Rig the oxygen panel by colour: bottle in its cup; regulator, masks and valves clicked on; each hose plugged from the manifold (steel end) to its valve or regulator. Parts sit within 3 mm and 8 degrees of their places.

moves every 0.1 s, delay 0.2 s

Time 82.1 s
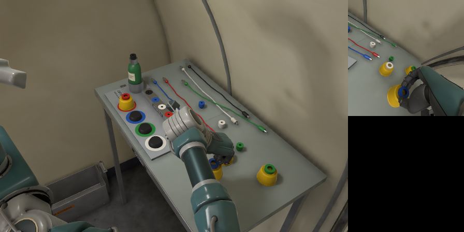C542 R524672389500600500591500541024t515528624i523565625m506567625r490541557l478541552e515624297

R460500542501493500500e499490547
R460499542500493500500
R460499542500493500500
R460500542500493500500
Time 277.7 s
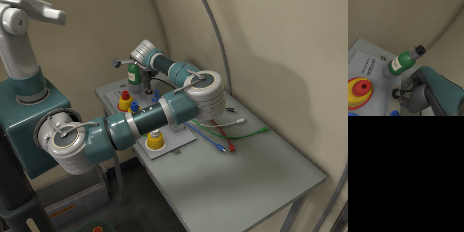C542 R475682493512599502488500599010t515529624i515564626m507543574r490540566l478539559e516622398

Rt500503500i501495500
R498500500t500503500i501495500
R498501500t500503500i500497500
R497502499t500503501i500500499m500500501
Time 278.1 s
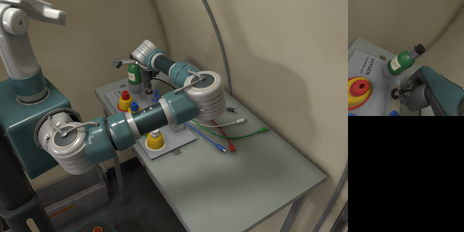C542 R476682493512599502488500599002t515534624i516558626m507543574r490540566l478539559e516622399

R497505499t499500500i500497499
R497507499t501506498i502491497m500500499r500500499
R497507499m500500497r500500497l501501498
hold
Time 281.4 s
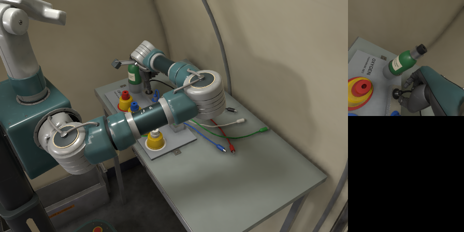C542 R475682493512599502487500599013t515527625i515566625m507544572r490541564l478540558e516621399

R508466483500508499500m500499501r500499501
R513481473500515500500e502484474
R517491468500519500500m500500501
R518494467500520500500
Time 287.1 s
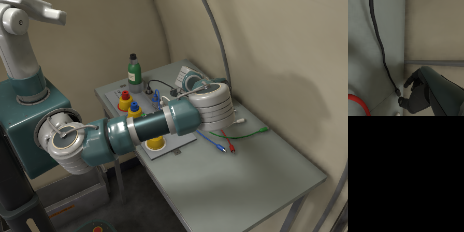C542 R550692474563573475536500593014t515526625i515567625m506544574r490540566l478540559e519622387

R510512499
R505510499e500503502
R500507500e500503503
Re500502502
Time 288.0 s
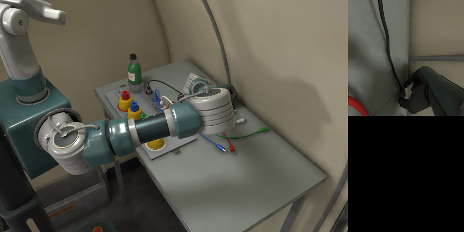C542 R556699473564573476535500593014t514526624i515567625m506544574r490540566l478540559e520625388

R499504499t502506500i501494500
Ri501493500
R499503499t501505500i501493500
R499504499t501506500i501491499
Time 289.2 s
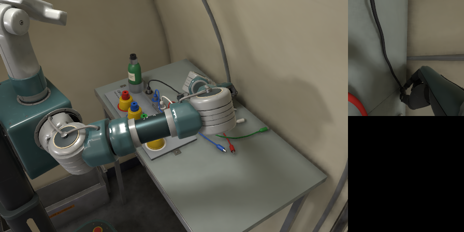C542 R555696472564573476535500593000t515536624i516558626m506544572r490540563l479540557e520623386

Rm500500497r500500497l500500498
Rm500500497l500500498
hold
Rm500500497r500501498l500501498
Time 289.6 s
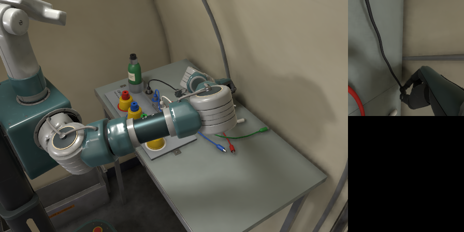C542 R553691471564573476535500594001t515536625i515559626m506544568r490540560l479540555e520621384

Rl501498501
hold
hold
hold
Rl501500500
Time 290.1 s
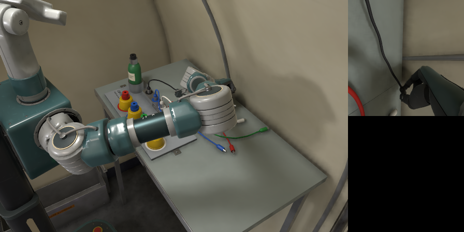C542 R553691471564573476535500594001t515536625i515559626m507544564r491541558l479538554e520621384

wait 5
R497492496502503501500
R494485492505506504500
R490476488508510506500
R485472487510513508500
R479470489511514509500
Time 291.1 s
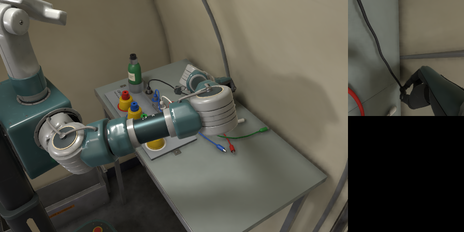C542 R552688469560577476540497591001t515536625i515559626m507544564r491541558l480538554e520620382

R475472492511514509500
R472476496511514509500
R469479500511514509500
R466483504511514509500
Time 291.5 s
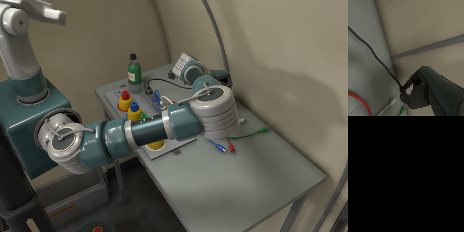C542 R543677466546586479558489581001t515536625i515559626m507544564r491541558l480538554e519616376

R465485506511515509500e496491512
R465487508511515509500
R465488509511514509500
R465490508511514510500
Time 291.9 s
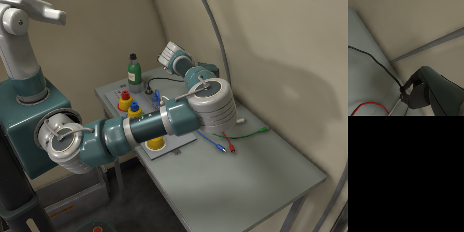C542 R530670468531594486575485565001t515536625i515559626m507544564r491541558l480538554e518613379

R465490508511514510500
R465489508511514509500
R465489508511514509500
R465489508511514509500
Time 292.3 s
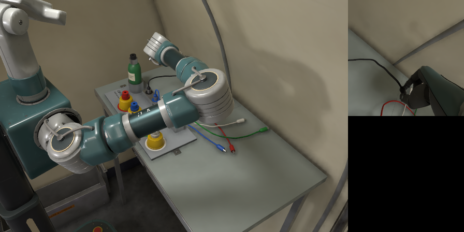C542 R515666472517599497587487547001t515536625i515559626m507544564r491541558l480538554e517611384

R465490508511514509500
R464490508511514509500
R464489508512514510500
R465489509512514510500
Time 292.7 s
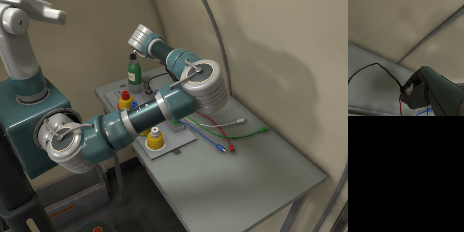C542 R501662476505599510596492527001t515536625i515559626m507544564r491541558l480538554e515610391

R466489510511514509500e491494518
R466489511511514509500
R466487513511514509500
R468487514512515510500
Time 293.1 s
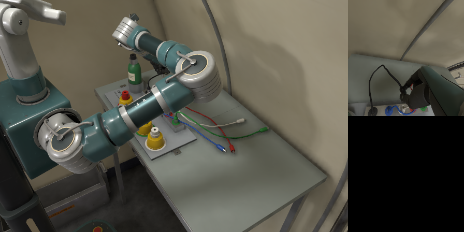C542 R487658480496597526600502507001t515536625i515559626m507544564r491541558l480538554e512608398

R469487516512515510500
R470487517511514509500e483486518
R470487518511513509500e480481517
R472487518511513509500
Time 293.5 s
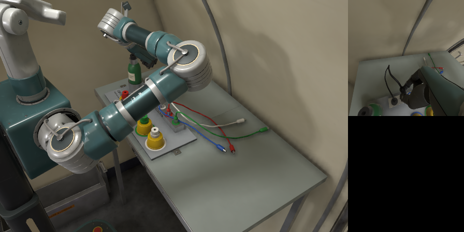C542 R475653487491590543598516487001t515536625i515559626m507544564r491541558l480538554e507606407

R474492516510512508500
R480501513506507505500
R484508509503503502500
R491508505
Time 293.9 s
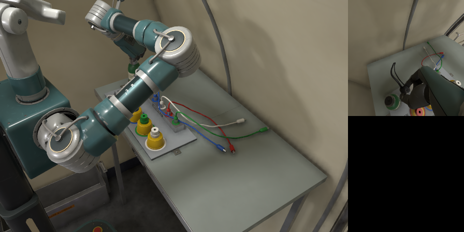C542 R464648495491582557592528474001t515536625i515559626m507544564r491541558l480538554e500601414

hold
R498500500
hold
hold
hold
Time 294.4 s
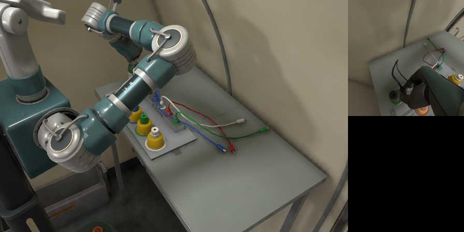C542 R461651497491581558592530473001t515536625i515559626m507544564r491541558l480538554e498602418

hold
R499499508
R498499517500500501500
R497499523
R497499521
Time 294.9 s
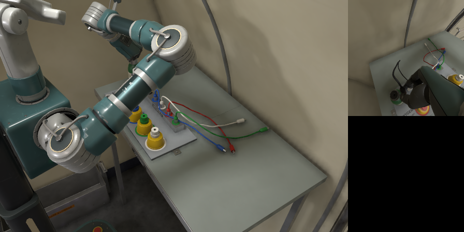C542 R461650499491581558592530473001t515536625i515559626m507544564r491541558l480538554e498602419

R498502513500500500500
R499505505
hold
R499501499
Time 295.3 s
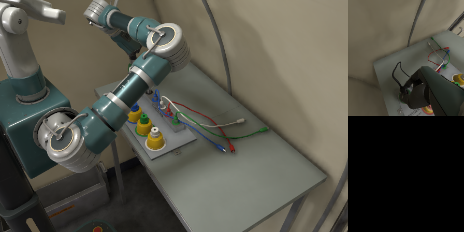C542 R461651506490581557591531473001t515536625i515559626m507544564r491541558l480538554e494603423

hold
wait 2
R499501500
R500502500499500499500
hold
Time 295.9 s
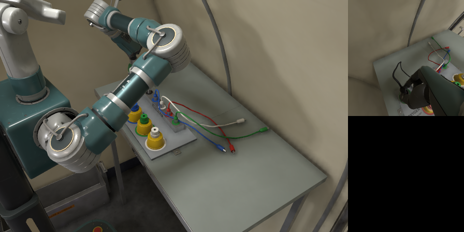C542 R461652506490581558591531473001t515536625i515559626m507544564r491541558l480538554e494604424

hold
hold
R498500499
R498500499501500500500
hold
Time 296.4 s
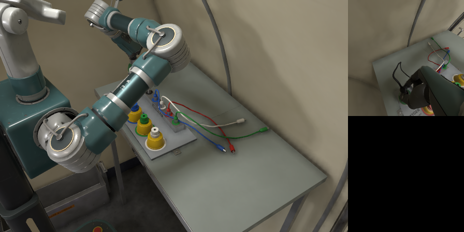C542 R461652506491582557591530472001t515536625i515559626m507544564r491541558l480538554e494604424

hold
R499501500
R499502500500501501500
R498502500
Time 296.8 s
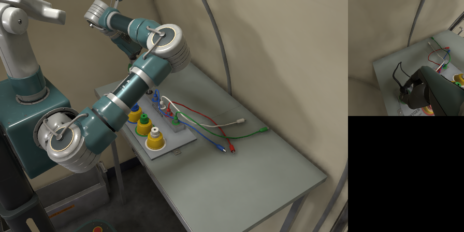C542 R461652506491581558591530473001t515536625i515559626m507544564r491541558l480538554e494604424

hold
R498501500
hold
hold
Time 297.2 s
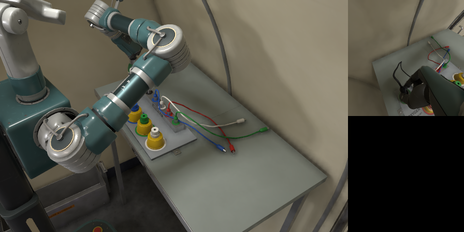C542 R461653506490581558591531472001t515536625i515559626m507544564r491541558l480538554e495604424

R499501499
R500501499
R500501501
R499501503
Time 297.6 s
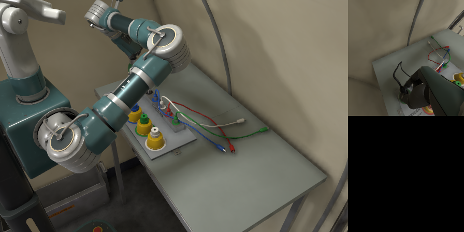C542 R461653506490581558591531472001t515536625i515559626m507544564r491541558l480538554e495604424

R499500502
R499500500
hold
hold
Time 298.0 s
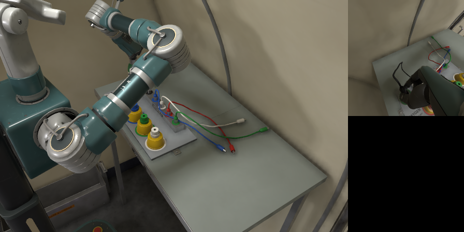C542 R462653507490581558591531472001t516536625i515559626m507544564r491541558l480538554e494604424

R499500500
hold
hold
hold
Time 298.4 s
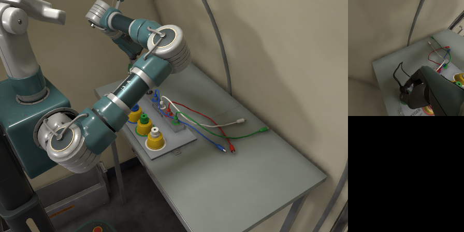C542 R462653507490581558591531472001t516536625i515559626m507544564r491541558l480538554e495604424

hold
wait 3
R497500499503500493500
R495501498507499487500
R493501497509499484500
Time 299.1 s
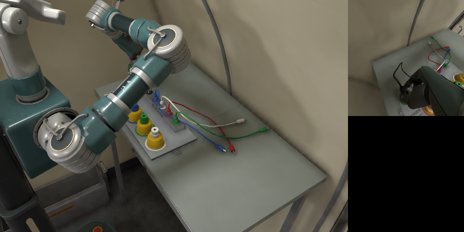C542 R462653507491581558591531472001t516536625i515559626m507544564r491541558l480538554e495604424

R494501497509500484500
R494502498509500484500
R494502498509500484500e488499510
R495502498509500485500e492508512
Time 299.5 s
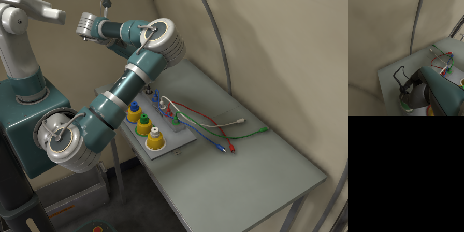C542 R461653506508574567596513475001t516536625i515559626m507544564r491541558l480538554e491601425

R495502498508500486500e493513514
R496501499505500491500e496509509
R498500500502500496500e498505505
R499500500
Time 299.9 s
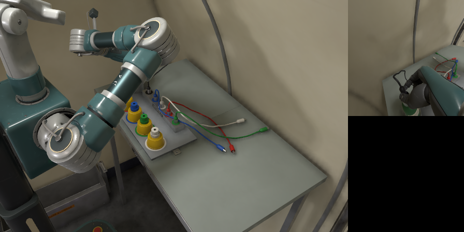C542 R460653505522563574597495476001t516536625i515559626m507544564r491541558l480538554e487602430

hold
hold
R499501500
R499503499e504509502
R499505499e505514503
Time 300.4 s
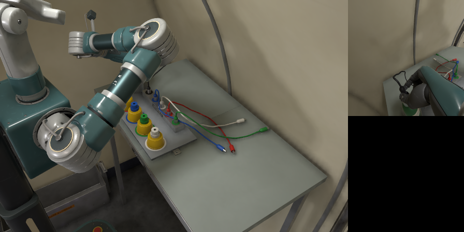C542 R460653505523563575597494476001t515536625i515559626m507544564r491541558l480538554e486603431

R499506500e505515504
R499506500e503510503
R498507500500500500500
R499507501
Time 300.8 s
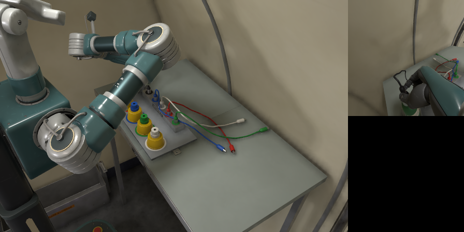C542 R460654505523562575597494475001t516536625i515559626m507544564r491541558l480538554e488607432

hold
hold
hold
R498502501
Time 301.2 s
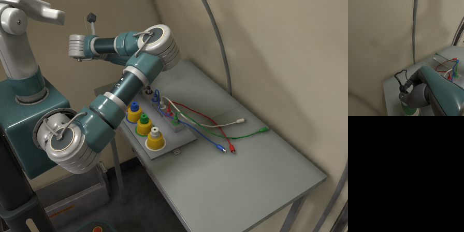C542 R460655505523562575597494475000t518536625i515559626m507544564r491541558l480538554e488608432

R499499501
R499497502
R499496501
hold
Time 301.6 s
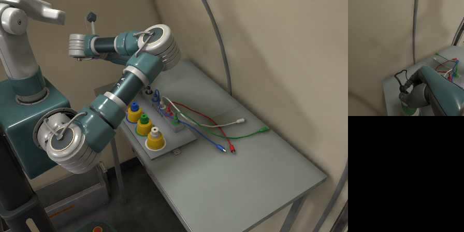C542 R460655505523562575597494476000t517536625i515559626m507544564r491541558l480538554e488608432

hold
hold
hold
R499502500
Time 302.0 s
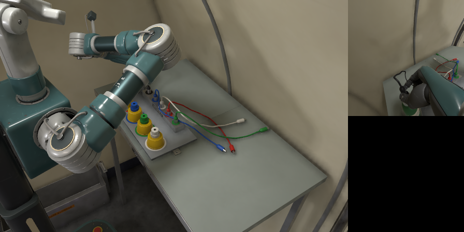C542 R460654505523562575597494476001t515536625i515560626m507544564r491541558l480538554e488607432

R498504499
R499506498
R499508499
R499508501
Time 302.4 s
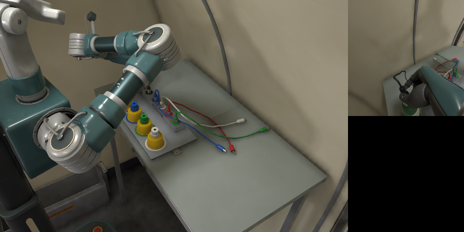C542 R460654505523562575597494475000t516536625i515560626m507544564r491541558l480538554e488608432

R498507502
hold
hold
R498503501
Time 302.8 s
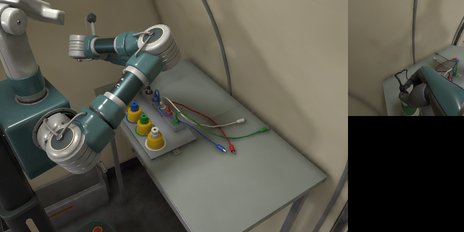C542 R460655505523561575597494475000t518537624i515560626m507544564r491541558l480538554e488608432

R498499502
hold
R498500501
hold
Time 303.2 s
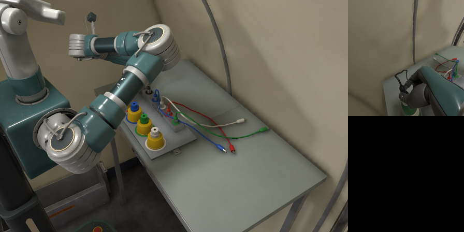C542 R460655505523562575597494475000t517537625i515560627m507544564r491541558l480538554e488608432

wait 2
R499501500t500508498i502491498l499500500
Rt500499500i500499500l500500501
Ri500501500l501500500
Rt500498500i500501500l501500500
Rt500498500i500502500
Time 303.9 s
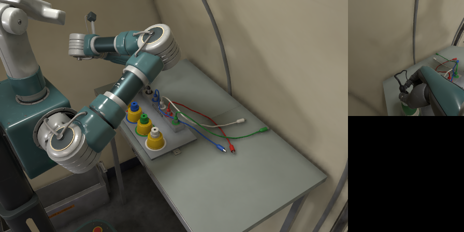C542 R460655505523562575597494475002t517535625i516561627m507544564r491541558l479538554e488608432

Rt500497500i500502499
Rt499494500i499506499m500499503r500500502l500500501
Rt498495500i499504499m500499505r500500504l500500503
Ri499502499m500500504r500499503
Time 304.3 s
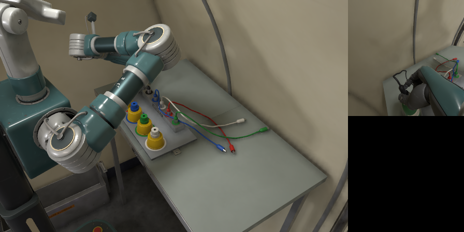C542 R460655505523562575597494476006t517533625i516563626m507544564r491541558l479538554e488608432

Rm500500502
Ri500498500m500500502r499500502l500500501
R499499500r499500502l500501501
R499497500497498501500i500499500m500500502r500500502
R500494501491495502500m500500502r500500502l500501501
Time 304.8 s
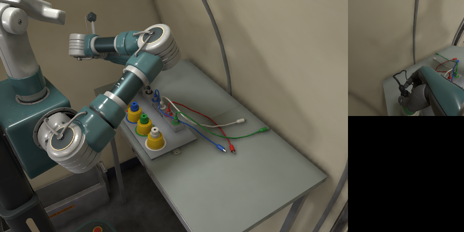C542 R460655505523562575597494476011t515529625i515566626m507543569r490540562l479538557e488608432

R501491501486493503500m500500502r500500502
R501491501485492503500m499500502r500500502l500500501
R501492501485492503500m499500502r500500502e502485489
R500492502485492503500e499482489
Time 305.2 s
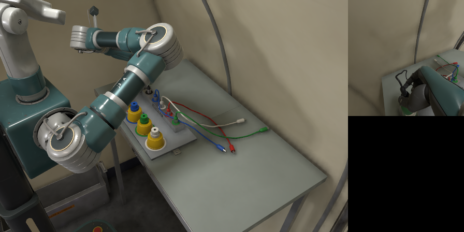C542 R460653506515573567598495483011t515528625i515565626m507543572r490540564l478539559e490606430

R500491502484492502500m500501502
R500491503483492502500
R501492503484492501500
R500492503485492501500
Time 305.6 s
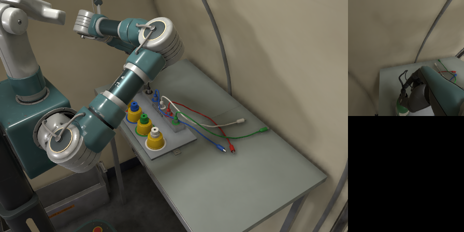C542 R460650506505586551600497495011t515528625i515565626m506543574r490540566l478538559e490601426

R500493502485492500500
R499494502485493499500
R499497503484492499500
R498498503483492499500
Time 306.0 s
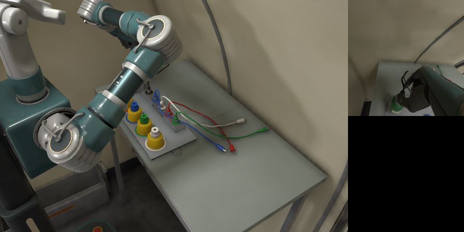C542 R460647506499595532600499507011t515528625i515565626m506544574r490540566l478538559e489599426

R499499502487494499500
R499500501494497499500
hold
hold
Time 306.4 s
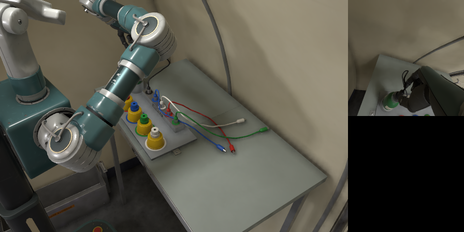C542 R460647507497599512599501516011t515528625i515565626m506544574r490540566l478538559e485599429

R499499499500500500500
hold
hold
R499500501t499504500i500497500
R499501502t500506500i501494500
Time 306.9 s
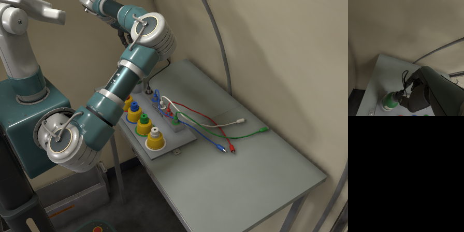C542 R460647507497599512599500517011t515528625i515565626m506544574r490540566l478538559e485599429

Rt500506500
Rt500506500i501494500
Rt500506500i501494500
R499500500t500506500
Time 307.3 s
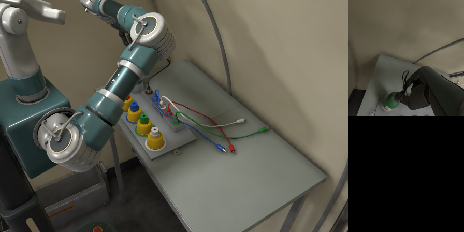C542 R460647508498599512599500517003t515534625i516560626m506544574r490540566l478538559e484599430

R499501499t500506500i500494500
R500502498t500507499i500494499
R500505497t500503499i500495499
R500508497t501511497i502490497m500500499r500500499l501501500
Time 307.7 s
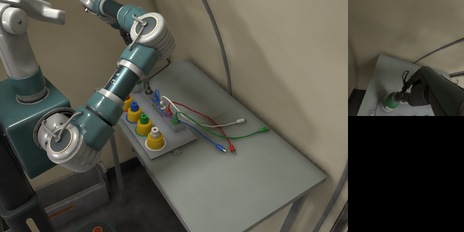C542 R460647507498599512599500517000t515539625i516556627m506544574r490540566l478538559e484599430

R500508498t501511496i502489496m500500497r500500498l501501498
Rr500500497
Rm500500497r500500497l500500498
Rt500511497m500500497l500500498
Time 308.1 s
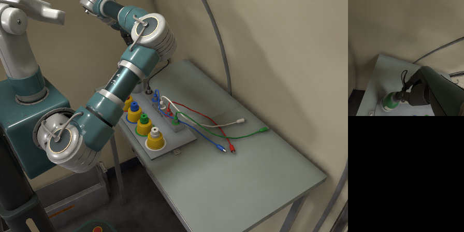C542 R461647507498599513599500517000t516539625i516555626m506544573r490540565l479539558e485599429

hold
Rr500501499
R498506499
R496505499
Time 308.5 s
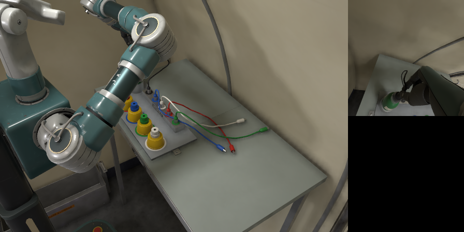C542 R461648507498599513599500517000t516540625i516556626m506544569r490540562l479539556e485599429

R496507499
R496510500
R497514500
R498516500
R499515500
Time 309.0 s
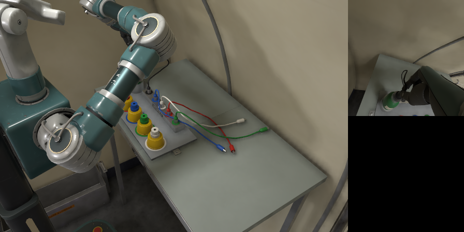C542 R460648507498599513599500516000t516540625i516556626m506544569r490541562l479539556e485599429

R499518499
R498519500
R498520500
R499516500
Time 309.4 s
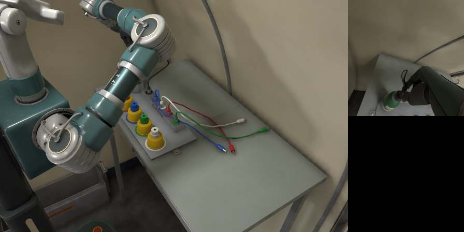C542 R460649507498599514599499516000t516540625i516556626m506544569r490541562l479539556e485600430

R499510500
R499504500
R499499500
R499498499
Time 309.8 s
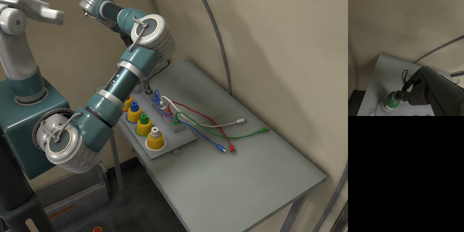C542 R460649507498599514599500517000t516540625i516556626m506544569r490541562l479539556e485600430

R499498499
hold
Rr500500499
hold
